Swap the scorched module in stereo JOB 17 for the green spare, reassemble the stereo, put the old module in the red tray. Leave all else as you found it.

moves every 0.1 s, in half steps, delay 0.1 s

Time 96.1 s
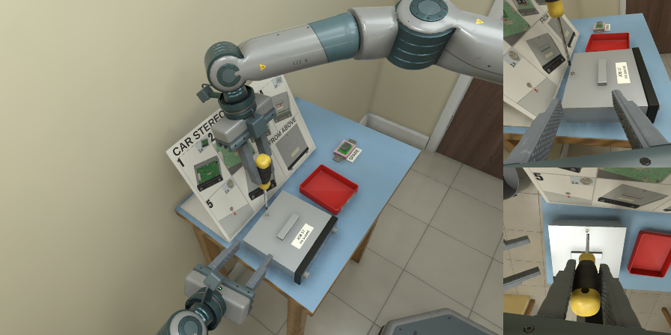C550 R496651367516597482581497559032e572580393 L489680336541547578588500453070e515661218

R508496501498638500500
R508496499498634500500
R508494499498606500500
R506496499498566498500
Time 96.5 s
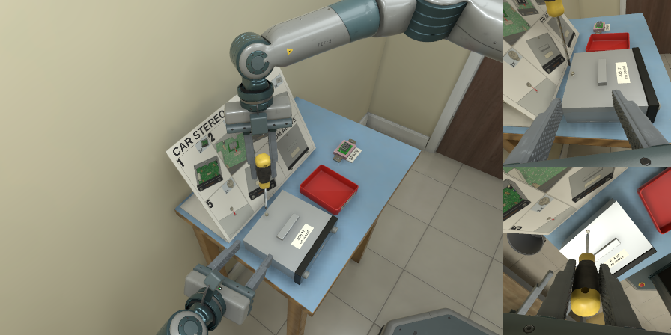C550 R497651368499597476599498488032e581574405 L489680336541547578588500453070e515662218

hold
R504498499
hold
hold
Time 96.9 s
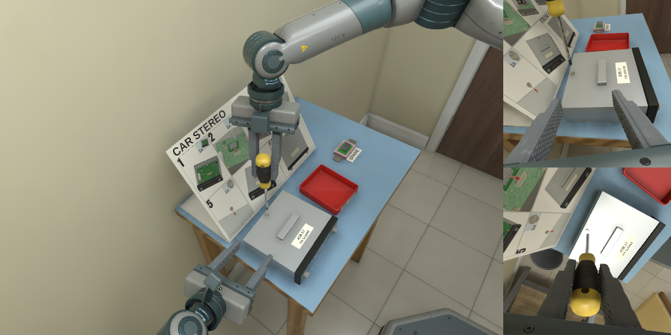C550 R497651367495597475595497469032e583573407 L489681336541547578588500453070e515661218

R504508499500500502500
R502518500498500502500
R502524500
R502522502
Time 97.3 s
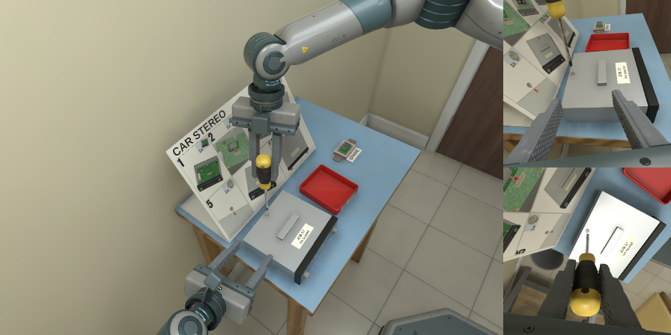C550 R497653367494597475595498468032e583575407 L489680336541547578588500453070e515661218

R504518501
R504514499500494502500
R502510500500460502500e480536485
R500504500500420502500
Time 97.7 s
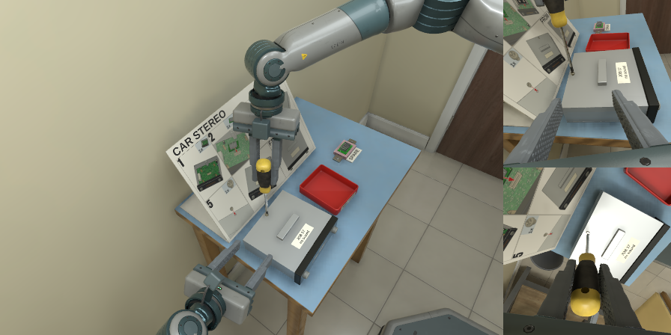C550 R497656367494597475595498470032e582577407 L489680336541547578588500453070e515661218

R500502500500388500500
R500500500500372500500
R502500498500364502500
R504500497498360502500
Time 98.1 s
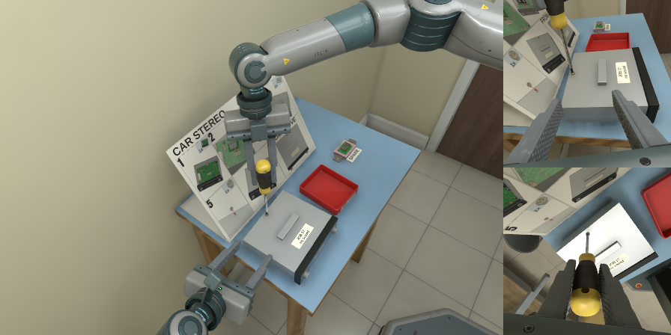C550 R496656368510597476596497527032e573583396 L489681336541547578588500453070e515661218

R504500497498358502500
R504500497498354500500
R503500495500350500500
R505500495500346500500
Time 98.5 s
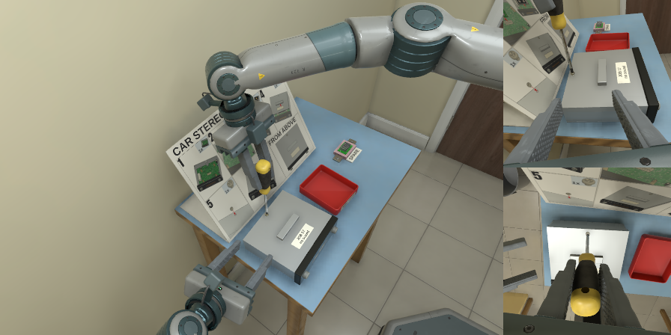C550 R496656367523597489550498587032e565585382 L489681336541547578588500453070e515661218

R505500495500342500500
R508500497500340498500
R508500499500340498500
R508500501500340498500
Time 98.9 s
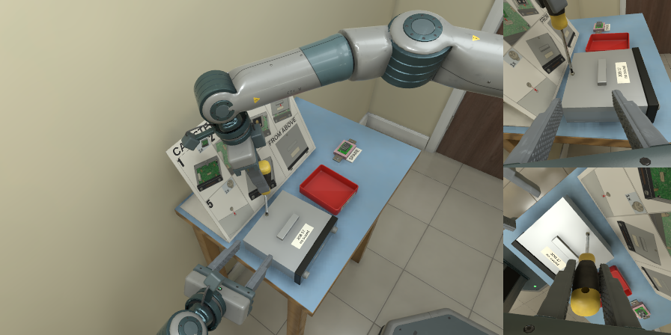C550 R496656366523597511467497594032e564582379 L489680336541547578588500453070e515661219

R506500501500340498500
R506500501500340498500
R506502501502340498500
R506500503502342498500
